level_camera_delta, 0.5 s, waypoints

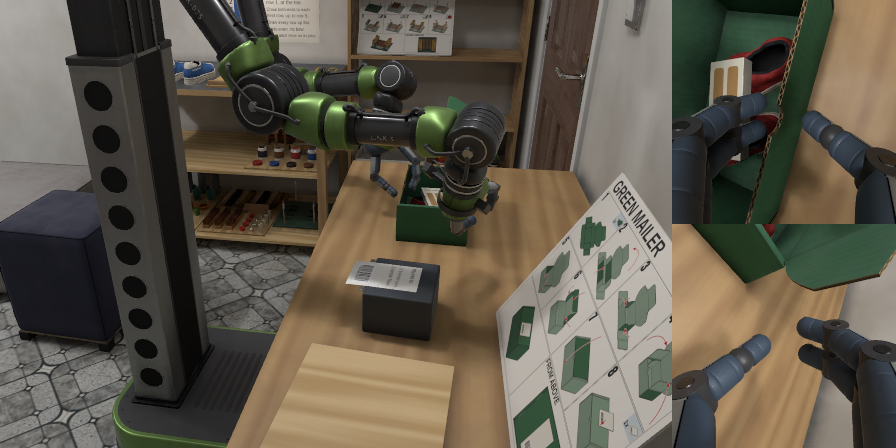R 246 445 950, 39 58 71, 57 -76 31, 20, tips 0 -19 146, 12 18 147, -12 18 147. L 141 505 1209, 34 83 -44, -92 38 2, 26, tips 0 22 146, 12 -21 147, -12 -21 147. Base. Camera 1378, -1 44 90, 100 1 0

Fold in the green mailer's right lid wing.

R525500549499500500501t500500500i500501500m500500500 L501501501500500500501t500500500i500500500m500500500 B500500500
